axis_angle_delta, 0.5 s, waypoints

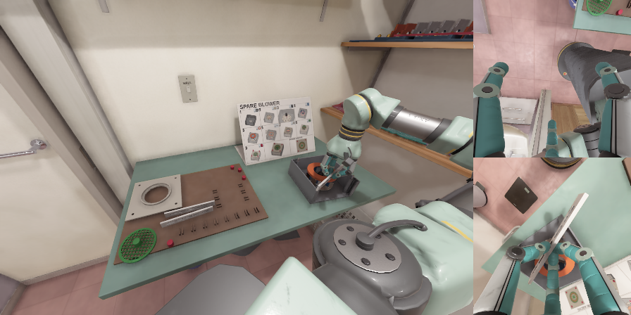R 175 -589 152, 0 0 -100, 100 -9 0, 1, tips 0 -11 146, 5 5 145, -5 5 144. L 319 265 347, 0 0 -100, 22 -98 0, 142, tips 0 82 147, 71 -41 147, -71 -41 147. Base. Head -42 36. Camera 88 -60 527, 60 -54 -59, -67 -74 0

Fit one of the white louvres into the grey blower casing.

right position: -2.2 -4.7 -3.0; rotation: -0.01 0.00 -1.00 24.4; gripper: 1.8; thumb: -0.1 2.3 -1.4; index: -2.0 -1.9 -1.9; middle: 2.1 -1.5 -1.9
left position: 0.0 0.0 0.0
base: 0.0 0.0 0.0
